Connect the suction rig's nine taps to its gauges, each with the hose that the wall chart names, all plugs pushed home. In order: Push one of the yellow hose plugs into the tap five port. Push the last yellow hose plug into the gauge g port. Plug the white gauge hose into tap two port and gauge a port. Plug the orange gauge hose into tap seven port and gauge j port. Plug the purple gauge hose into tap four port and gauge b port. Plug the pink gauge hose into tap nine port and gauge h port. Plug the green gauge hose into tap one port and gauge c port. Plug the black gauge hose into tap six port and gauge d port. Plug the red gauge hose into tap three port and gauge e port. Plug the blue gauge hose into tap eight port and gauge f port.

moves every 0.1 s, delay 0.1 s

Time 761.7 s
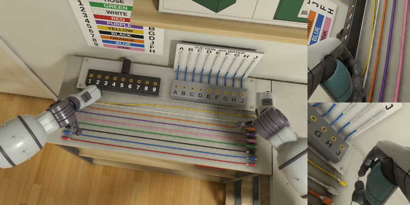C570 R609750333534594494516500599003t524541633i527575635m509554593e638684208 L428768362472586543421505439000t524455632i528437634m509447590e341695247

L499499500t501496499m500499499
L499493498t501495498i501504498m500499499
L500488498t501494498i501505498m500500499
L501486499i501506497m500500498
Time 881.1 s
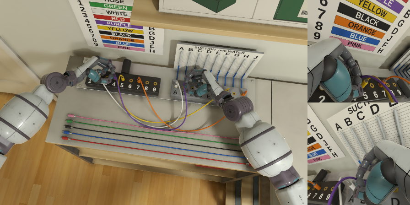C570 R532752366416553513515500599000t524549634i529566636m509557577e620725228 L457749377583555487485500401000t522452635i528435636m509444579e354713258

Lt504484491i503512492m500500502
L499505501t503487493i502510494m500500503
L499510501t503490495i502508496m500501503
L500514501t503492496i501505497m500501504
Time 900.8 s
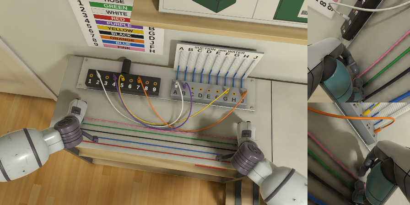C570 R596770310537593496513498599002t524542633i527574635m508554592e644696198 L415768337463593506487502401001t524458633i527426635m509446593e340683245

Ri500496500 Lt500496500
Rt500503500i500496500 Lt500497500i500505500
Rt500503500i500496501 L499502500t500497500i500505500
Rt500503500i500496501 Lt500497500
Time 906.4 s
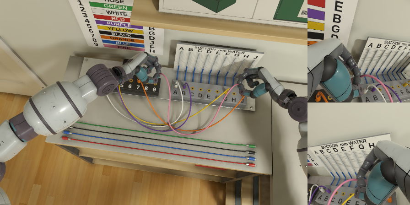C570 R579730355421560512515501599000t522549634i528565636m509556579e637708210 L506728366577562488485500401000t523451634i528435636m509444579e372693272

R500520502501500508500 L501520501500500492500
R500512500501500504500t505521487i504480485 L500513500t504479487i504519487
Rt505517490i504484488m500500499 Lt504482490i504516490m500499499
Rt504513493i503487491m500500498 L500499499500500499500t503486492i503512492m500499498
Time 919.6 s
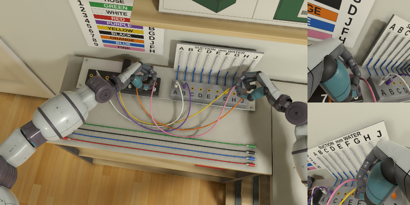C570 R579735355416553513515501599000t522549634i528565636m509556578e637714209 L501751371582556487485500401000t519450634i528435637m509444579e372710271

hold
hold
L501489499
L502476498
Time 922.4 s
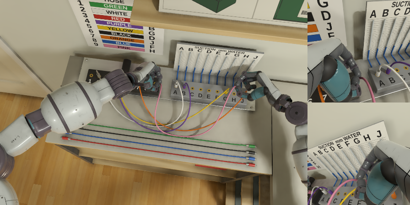C570 R579735355416553513515501599000t522549634i528565636m509556578e637714209 L506747365550586488485495401000t519450634i528435637m509444578e383684276

hold
L499500500
L499501500
L499503500
L499506500
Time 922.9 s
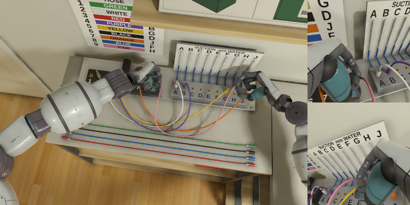C570 R579735355416553513515500599000t522549634i528565636m509556578e637714209 L505747365550586488485495401000t519450634i528435637m509444578e382684276

L499506501
L499505501
L499504501
L498504502e500500500
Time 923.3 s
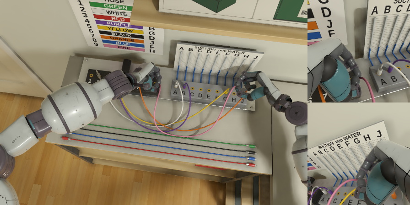C570 R579736356416553513515501599000t522549634i528565636m509556578e637714209 L505749365550586488485495401000t519450634i528435637m509444578e382686276

Le502498501
L499502501
hold
Lt509479487i505520485
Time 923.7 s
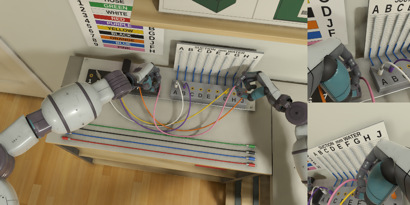C570 R579735355416553513515500599000t522549634i528565636m509556578e637714209 L505750366550586488485495401000t519450634i528435637m509444578e383685276

Lt509477485i505522483
hold
L499502501500500499500
L497502503500500494500
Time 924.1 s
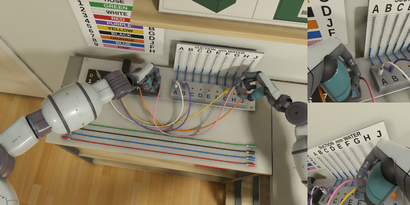C570 R579735355416553513515500599000t522549634i528565636m509556578e637714209 L505750366551586488485495401000t518450634i528435637m509444578e382685276

L494501505499500489500
L492501506499500486500t509478486
L492503506499500485500
L493503506500499485500t509480488i505519486
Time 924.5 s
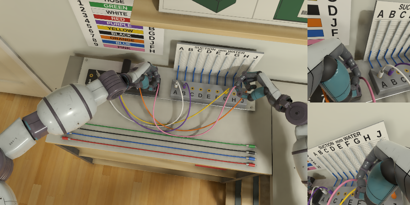C570 R579735355416553513515500599000t522549634i528565636m509556578e637714209 L503749367563576487484497401000t519450634i528435637m509444578e376694274

L494504506500499485500t508482490i504517488m500501501
L494505506499500484500t508485492i504515490m500501502
L495506506499500485500m500501503e492533493
L496505504500499491500t508484491i504515489
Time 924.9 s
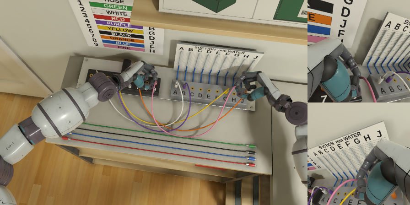C570 R579735355416553513516500599000t522549634i528565636m509556578e637714209 L501749370579560487484499401000t519450634i528435637m509445580e372706271

L498504502i504516489m500500502
L501504500500500499500t508483490i504516488
Li504517488
Lt508482490
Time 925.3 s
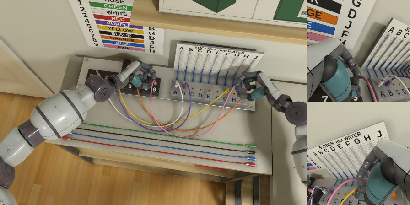C570 R579735355416553513515500599000t522549634i528565636m509556578e637714209 L501749370582556488485500401000t519450634i528435637m509445582e371708271

Lt508482489i504518487
Lt508481489m500500499
Li504519486
L500506500t508480488
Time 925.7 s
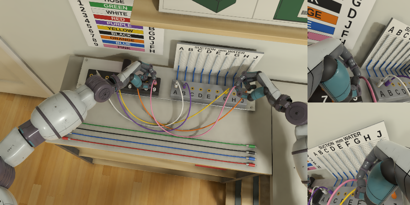C570 R579735355416553513515500599000t522549634i528565636m509556578e637714209 L501749370582556488485500401000t519450634i528435637m509445581e371708271

L500507501
L501508501t508479487i504520485m500500499
L501508500
Li504521484
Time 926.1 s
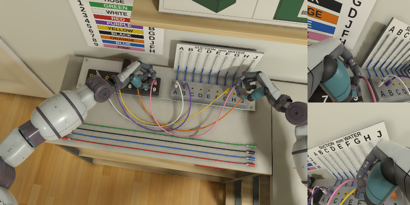C570 R579735355416553513515500599000t522549634i528565636m509556578e637714209 L500749371582556488485501401000t519450634i528435637m509445580e371708270

Lt509478486m500499499
Lt509477486
Li505522483
hold
L501509500m500500499
L502513500
L502515500
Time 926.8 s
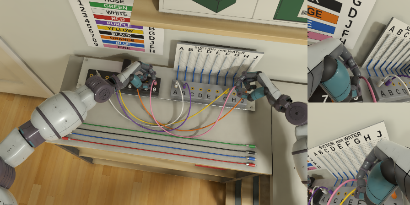C570 R579735355416553513515500599000t522549634i528565636m509556578e637714209 L500749370582556488485501401000t519450634i528436637m509444579e371709270

L502515500
L501516501
hold
hold
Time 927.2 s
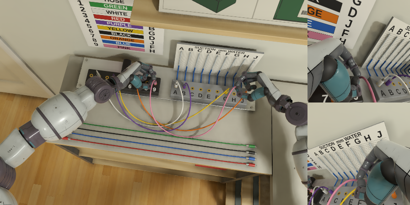C570 R579735355416553513515500599000t522549634i528565636m509556578e637714209 L500751371582556488485501401000t519450634i528436636m509444578e372710270

L502512499
L502513499
L502514499
hold
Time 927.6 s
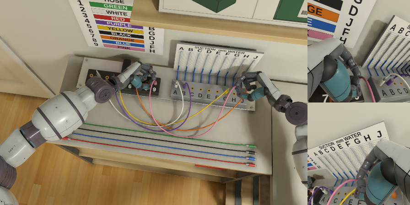C570 R579735355416553513515500599000t522549634i528565636m509556578e637714209 L501751371582556488485501401000t519450634i528436636m509444578e372710271

hold
L501510499
L501506499
L502503499
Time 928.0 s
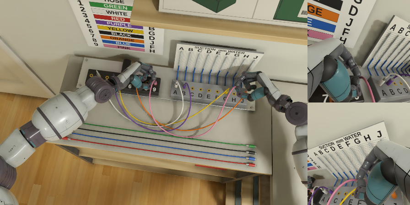C570 R579735355416553513515500599000t522549634i528565636m509556578e637714209 L501751371582556488485501401000t519450634i528436636m509444578e372709271

L501501500
L501501500
hold
L500502499
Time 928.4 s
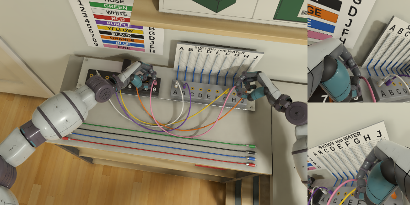C570 R579735355416553513515500599000t522549634i528565636m509556578e637714209 L501750371582556488485500401000t519450634i528436637m509444578e372709271

hold
Li505521484
Lt508484490i504514489m500501503
Lt506498496i501501495m500501507
Lt504507499i499491498m500501512
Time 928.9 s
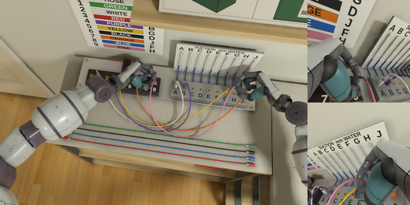C570 R579735355416553513515500599000t522549634i528565636m509556578e637714209 L501750371582556487485500401000t519450633i528435636m509445581e372709271

Lt506509500i499489499m499500511
Lt505509501i498489501
Lt502504501i500496501
Lt500501500m500500501
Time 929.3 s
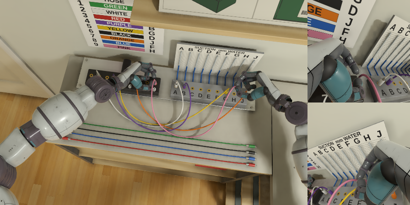C570 R579735355416553513515500599000t522549634i528565636m509556578e637714209 L501751371582556487485500401004t525459633i527424635m508445592e372709270

L500499500
L499495501i500501500
L498489501
L497482499
L499476498
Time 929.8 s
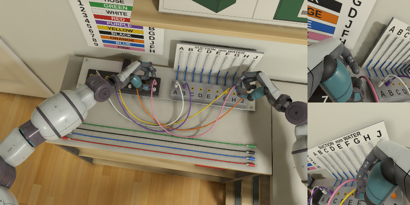C570 R579736356416553513515501599000t522549634i528565636m509556578e637714209 L500747371582556487485500401003t524459633i527425635m508446593e371707270

L506473495e499481501
L513474492e502478503
L517478491e504481504
L516485493e506486504
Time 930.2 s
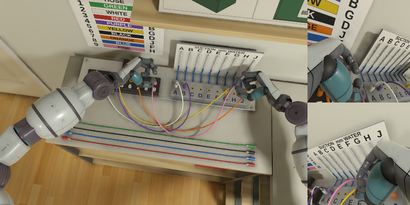C570 R579735355416553513515501599000t522549634i528565636m509556578e637715209 L503736368582556487485500401003t524459633i527425635m508446593e371699271

L510493496e505492503
Le502497501
hold
hold
